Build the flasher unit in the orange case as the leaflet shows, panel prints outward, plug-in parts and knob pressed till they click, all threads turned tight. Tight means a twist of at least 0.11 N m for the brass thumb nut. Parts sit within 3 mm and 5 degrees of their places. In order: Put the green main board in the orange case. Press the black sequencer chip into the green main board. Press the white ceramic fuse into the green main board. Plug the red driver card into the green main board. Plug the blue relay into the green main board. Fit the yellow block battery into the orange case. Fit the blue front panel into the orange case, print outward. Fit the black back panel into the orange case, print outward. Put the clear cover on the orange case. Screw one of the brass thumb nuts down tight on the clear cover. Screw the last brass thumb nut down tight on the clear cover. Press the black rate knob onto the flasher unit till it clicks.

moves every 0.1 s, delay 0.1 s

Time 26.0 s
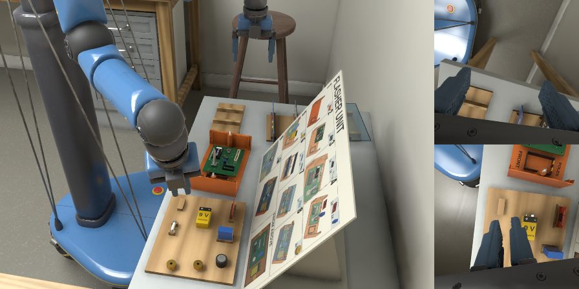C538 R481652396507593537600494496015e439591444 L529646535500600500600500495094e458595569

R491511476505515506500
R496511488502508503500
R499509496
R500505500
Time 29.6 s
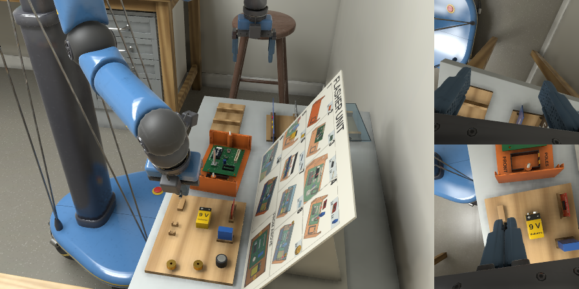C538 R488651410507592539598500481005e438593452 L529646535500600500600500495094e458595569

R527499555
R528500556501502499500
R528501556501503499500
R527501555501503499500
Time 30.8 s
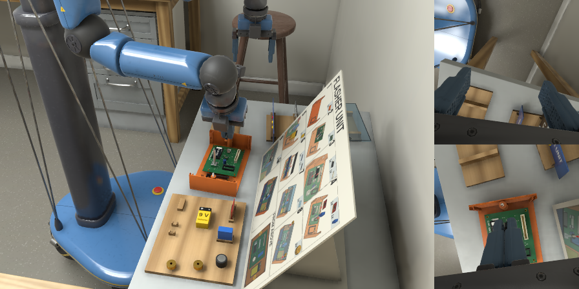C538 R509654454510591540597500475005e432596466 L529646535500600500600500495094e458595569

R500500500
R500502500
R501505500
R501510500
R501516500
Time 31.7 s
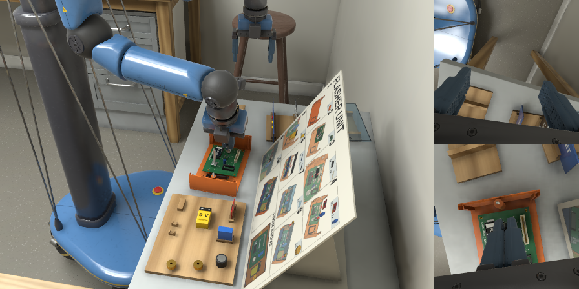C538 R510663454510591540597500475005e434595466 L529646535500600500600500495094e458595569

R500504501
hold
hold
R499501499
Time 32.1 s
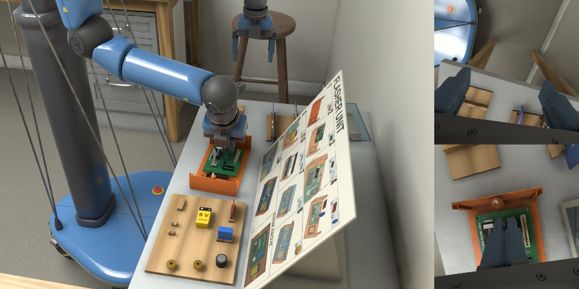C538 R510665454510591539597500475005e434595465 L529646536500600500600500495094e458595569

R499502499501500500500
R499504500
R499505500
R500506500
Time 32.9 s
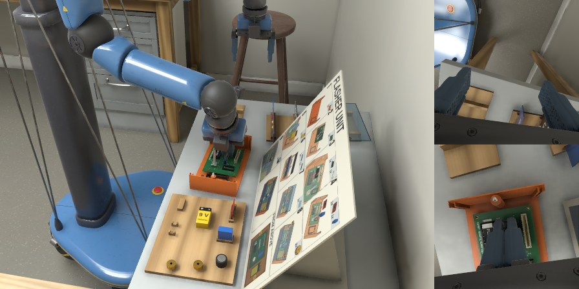C538 R510667454511591540597500475005e435595465 L529646536500600500600500495094e458595569

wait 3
R500505500
R500501500500500500510
R500500500500500500507
hold
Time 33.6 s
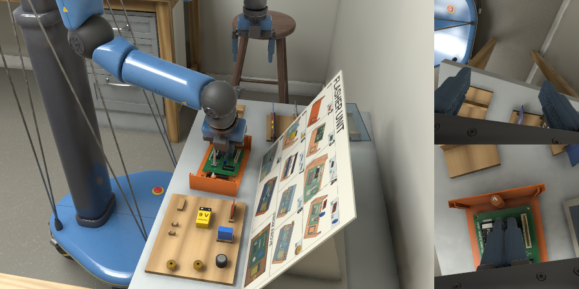C538 R510667454511591540597500475014e434595465 L529646535500600500600501495094e458595569

hold
R499499501
R499497500
R500493500
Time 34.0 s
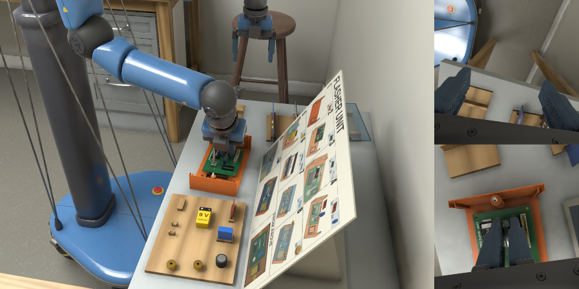C538 R510667454511591540597500475012e434595465 L529646536500600500600500495094e458595569

R500486500
R500478499
R501473493499499500500
R502473484497499501504
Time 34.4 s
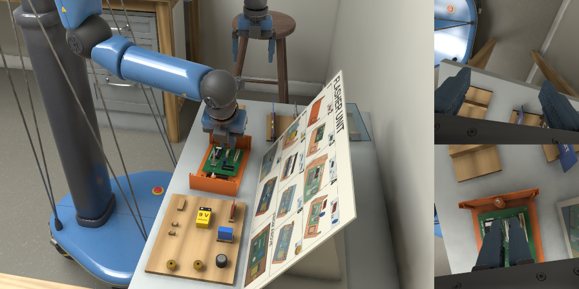C538 R510656452510592539597499475012e433595466 L529646536500600500600500495094e458595569

R504479470493499502500
R506487456491499502500
R508495446489498502500
R509500440487498503500
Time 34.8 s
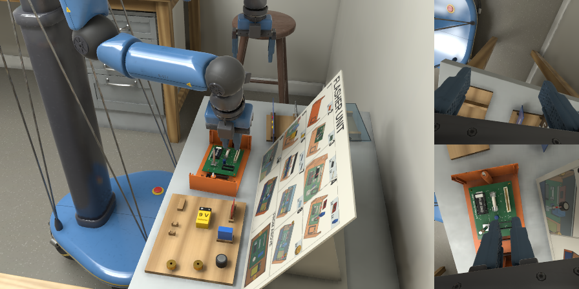C538 R512652435508596527597499477016e440594461 L529646536500600500600500495094e458595569

R509502437486498504500
R508502438486498504500
R508501444487498503500
R507500452489498502500
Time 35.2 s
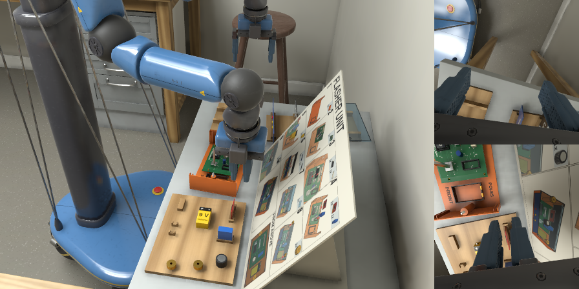C538 R516652408502600508598500480016e451590451 L529646535500600500600500495094e458595569

R505500466492498502500
R503500479495499501500
R501500490
R500500498499500500500
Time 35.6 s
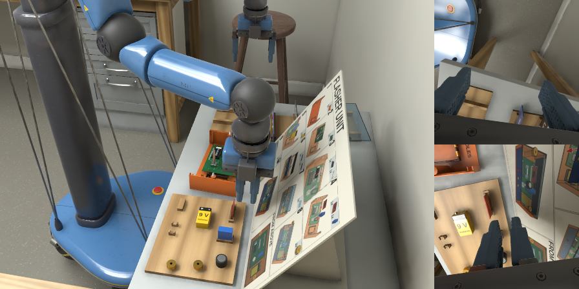C538 R518652397500600501598500482016e455588446 L529646535500600500600500495094e458595569

hold
hold
R498503502
R496508505
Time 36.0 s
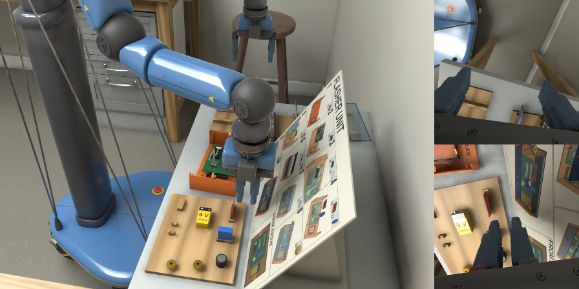C538 R517653398500600500598500482016e455588447 L529646536500600500600500495094e458595569

R492514508
R490519511
R489520512
R490519511
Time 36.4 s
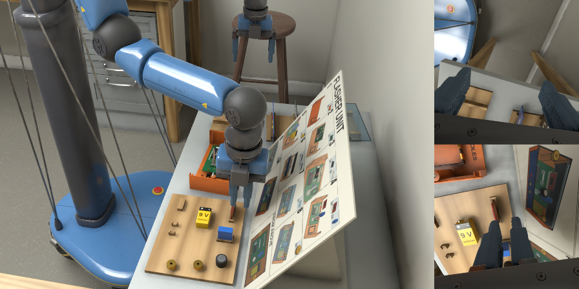C538 R513662403500600500598500482016e451590450 L529646535500600500600500495094e458595569

R494514508
R496508504
R499503501
hold
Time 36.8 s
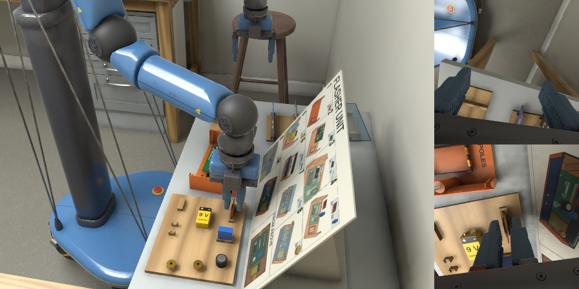C538 R512665404500600500598500482016e449591452 L529646535500600500600500495094e458595569

hold
hold
R500500500500499500484
hold
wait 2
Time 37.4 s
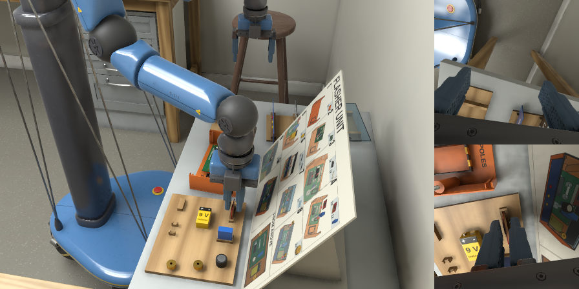C538 R512665404500600500598500483001e449591451 L529646536500600500600500495094e458595569

R500499500
hold
R500498500
R500496500
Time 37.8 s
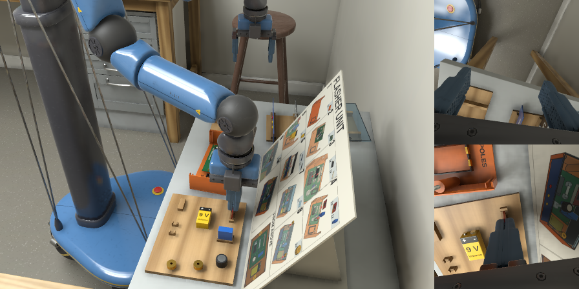C538 R512665404500600500598500483000e449591451 L529646535500600500600500495094e458595569

R500490500
R500482500
R500475503
R500470508500501500500
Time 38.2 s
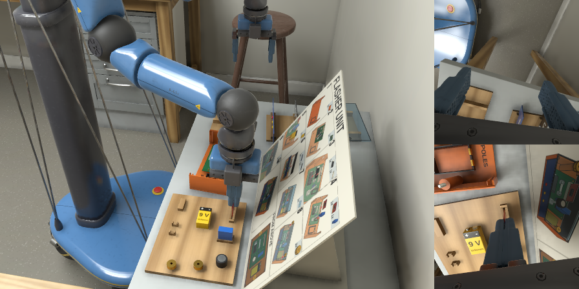C538 R512659404500600500598500483000e448591452 L529646535500600500600500495094e458595569

R501471517
R502477529500501500500
R503487542500502500500
R504495552500503500500
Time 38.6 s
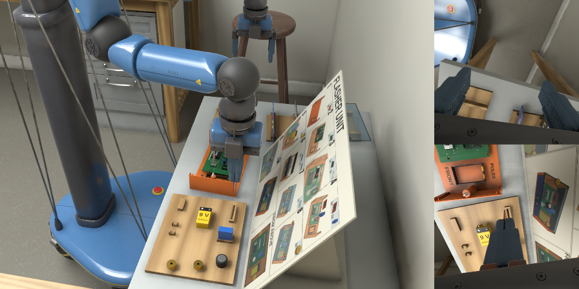C538 R513647417500600500598500480000e444593458 L529646535500600500600500495094e458595569

R504499557500503500500
R504501558501503500500
R504503552501502500500
R504505542501502500500
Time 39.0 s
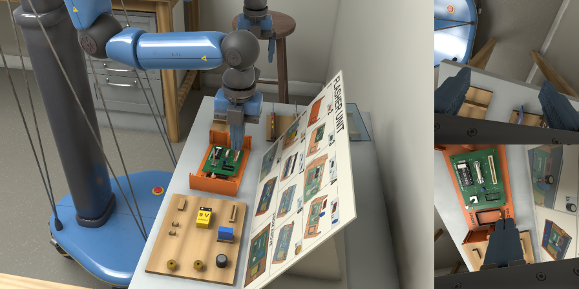C538 R514647439500600500597500477000e438595465 L529646536500600500600500495094e458595569

R503506530
R501506517
R500504507
R500502502500500500500
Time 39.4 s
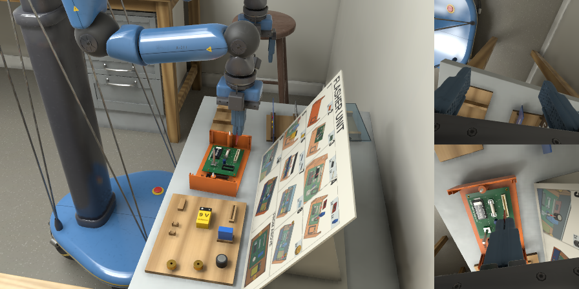C538 R515649450500600500597500475000e437595467 L529646536500600500600500495094e458595569

hold
hold
R500503501
R500507501
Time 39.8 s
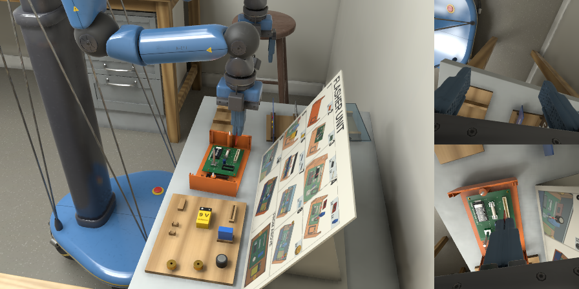C538 R515650450500600500597500475000e437595467 L529646535500600500600500495094e458595569

R500513502501501500500
R500517502
R501518501
R500516501
